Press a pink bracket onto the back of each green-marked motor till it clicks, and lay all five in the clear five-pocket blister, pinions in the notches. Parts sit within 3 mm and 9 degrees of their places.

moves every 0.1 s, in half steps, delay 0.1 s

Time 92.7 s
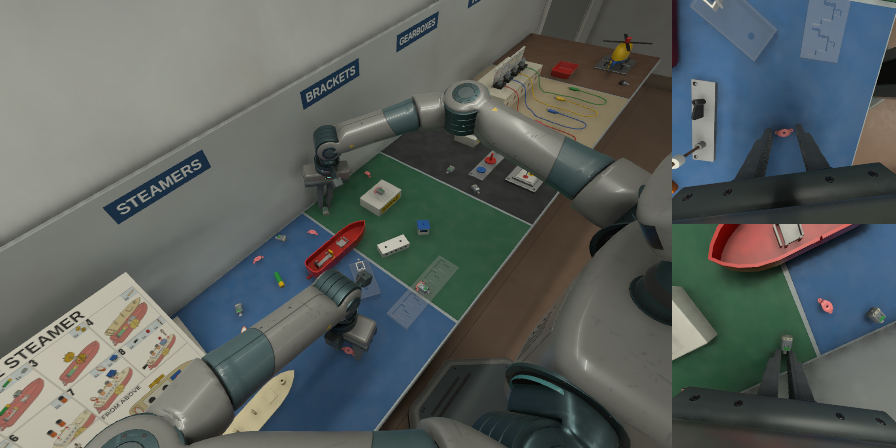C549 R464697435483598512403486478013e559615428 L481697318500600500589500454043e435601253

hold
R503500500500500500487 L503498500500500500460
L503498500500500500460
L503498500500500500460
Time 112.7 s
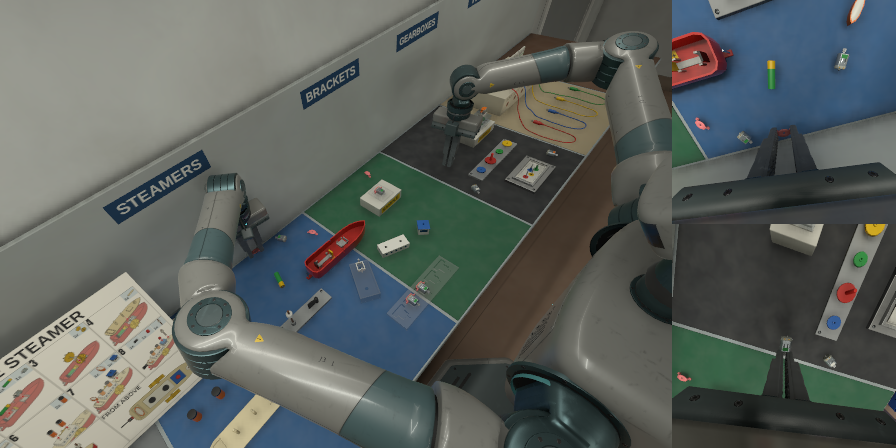C549 R564683459497600497585501447004e650605444 L418686386494599511423502437023e440615296

R439444397490388530500 L589410470514438469500
R435466384492386534500e487506504 L610428463513434465500
R431480380496386538500e482510507 L624446457513432462500
R429490378499386541500e477514509 L633460455508430460500
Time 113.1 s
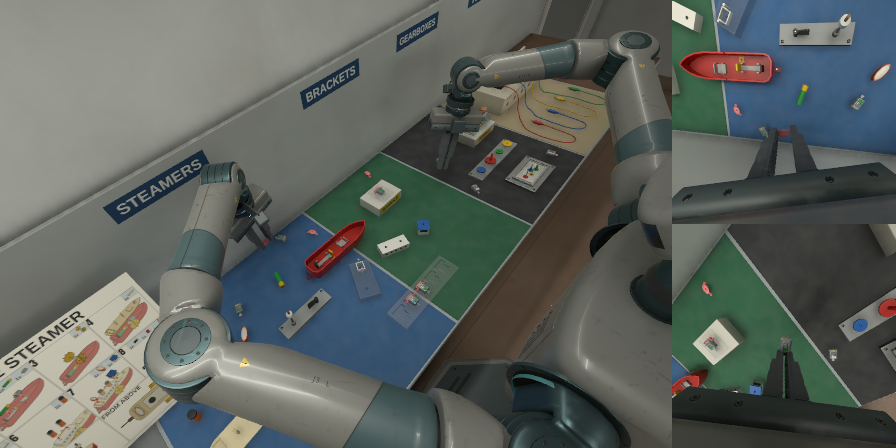C549 R555674443486598486599515505004e649604444 L431672382504598519450518416023e437608286

R429494378501388544500e475522511 L637466453507430459500
R429494378504390547500e472522511 L639468455506432458500
R431492380507392552500 L640470453503432455500
R431492380510392555500 L639472452501434453500e493496434
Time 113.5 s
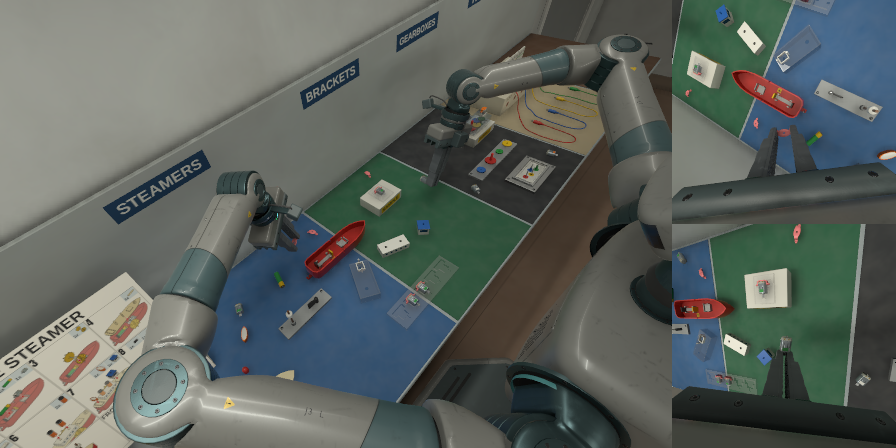C549 R543673424475594475571535561004e646606445 L453667375516595527490529405023e435606273

R429490378513394558500 L639470452499434451500e496494439
R429492378518396561500 L639470455497436449500e497492443
R429492378521400564500 L637472456494436449500
R431492380523402568500 L631476459493442451500
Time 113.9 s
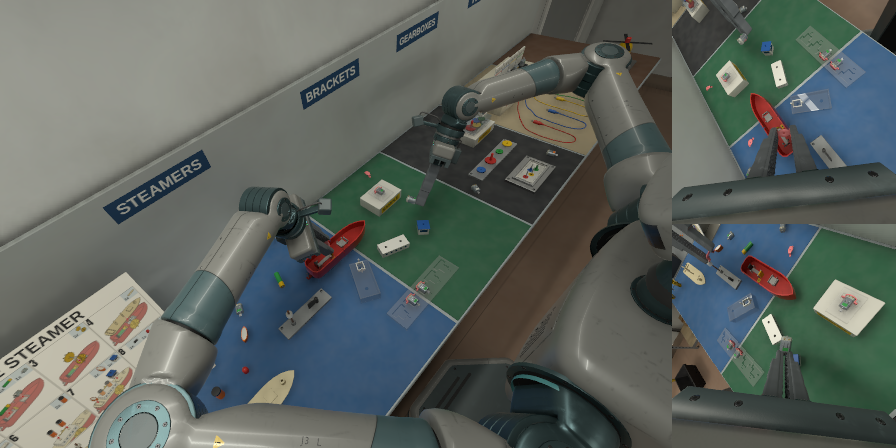C549 R532672405465587465513542590004e640610447 L475662368529589535532526409023e434604263

R431490383524406569500 L623480467493446453500
R433492391524414566500 L610490477491454458500
R438492401526424562500e439534507 L598498490491462463500
R443492415521440552500 L578510501494472472500e501500516
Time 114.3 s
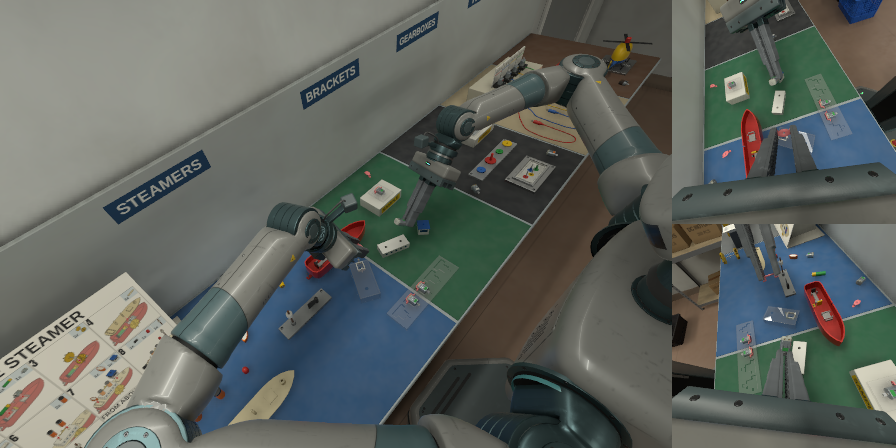C549 R521671387455577455453523585004e631617449 L494660363538582542562510422023e434603257

R450494428517454542500 L562516511497480480500
R462496442511470528500 L542518514497488489500
R472498458506482517500 L527516513499494493500
R483496475503492508500 L514510508
